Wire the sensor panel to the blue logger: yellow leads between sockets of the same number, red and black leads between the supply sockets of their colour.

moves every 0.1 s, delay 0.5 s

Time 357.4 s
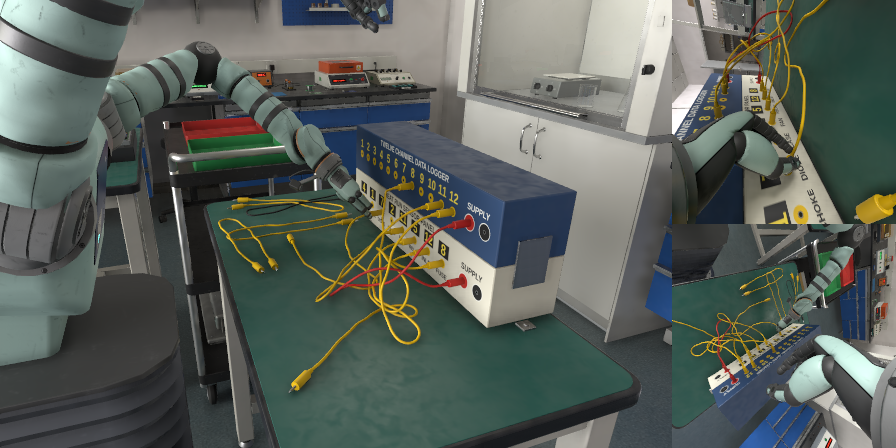C523 R510504422556580480469543585009t513524604i513554605m505537563e458475352 L513603500557579524456505590004t513473604i513449606m506463559e422526528

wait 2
L498496499
L496493498
L494488497500499500500
L491482495500498500500
L488480494500495500500
L487482494501491500500t500499500
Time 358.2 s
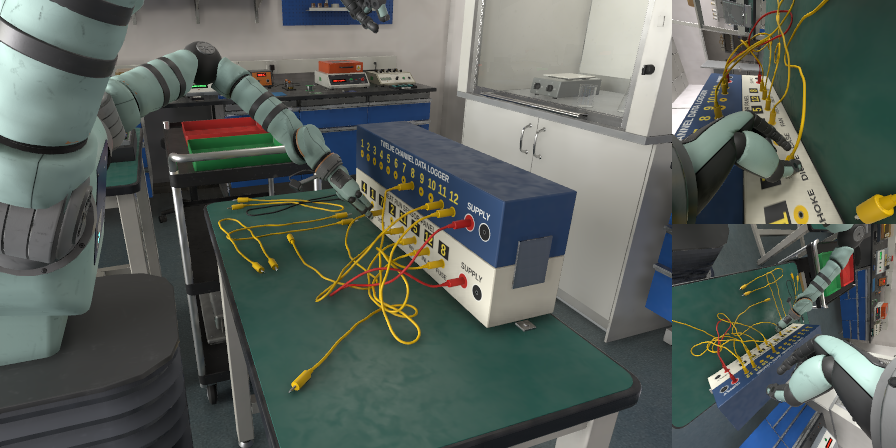C523 R510504422556580480469543585009t513524604i513554605m505537563e458475352 L513603500557579524456505590009t513476604i513446605m505463562e422526528

L485486493501487500500
L483490493501484500500
L482494493501482501500
L481496493501481501500
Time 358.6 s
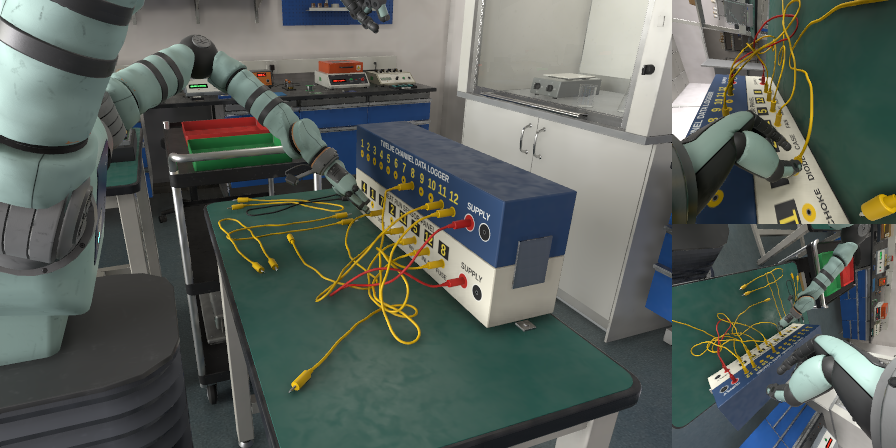C523 R510504422556580480469543585009t513524604i513554605m505537563e458475352 L510599499557579525455505589009t513476604i513446605m505463562e419522528

L480497492501481500500e500502501
L480498492501482500500e501507503
L480499493502482501500e507504499
L480499494502481501500e512500495
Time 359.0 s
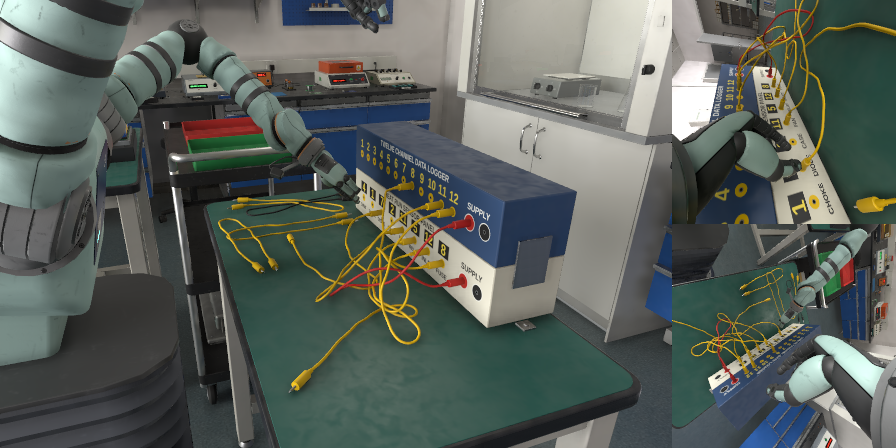C523 R510504422556580480469543585009t513524604i513554605m505537563e458475352 L504593497551578536439504579008t513475604i513446605m505463562e415515527

L480498493501481501500e515496491
L481498493501482501500e518495487
L481499493502482501500e520495486
L481500493502481501500e522493484
